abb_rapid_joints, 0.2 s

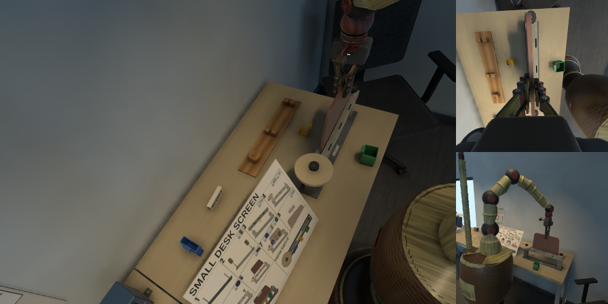R joints 36 2 30 96 1 51 53, 450 -295 280, 0 2 -100, -100 -1 0, 8. Torso joints 249. Base. Camera 306 396 929, 43 -42 -80, -83 -53 -18
MoveAbsJ [35.8,2.5,30.4,96.4,1.4,51.4,53.0], vmax, fine, tool0;
g_MoveTo 7.5;
Set_torso [248.9];
Set_base [0.0,0.0,0.0];

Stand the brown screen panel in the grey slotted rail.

MoveAbsJ [35.7,2.7,30.6,96.3,1.4,51.0,53.1], vmax, fine, tool0;
g_MoveTo 0.0;
Set_base [0.0,0.1,0.0];
